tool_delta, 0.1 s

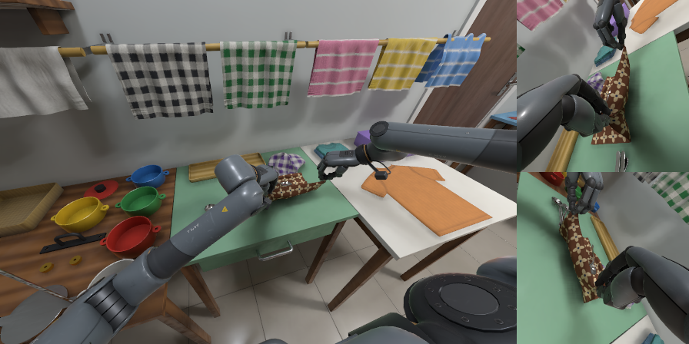R 248 432 482, -14 98 17, -90 -19 39, 0, tips 17 46 120, 24 57 124, 6 50 122, -14 43 56. L 27 427 407, 1 98 22, -62 18 -76, 0, tips 17 -44 122, 24 -57 124, 6 -55 123, -14 -43 57. Base. Head -17 40. Camera 1319, 0 64 77, 100 0 0

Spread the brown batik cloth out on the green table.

R503497502500501500500t503516492i499487495m500494497r500500500 L504503502499501500500t503480491i499512495m500510495r500501501 B500500500
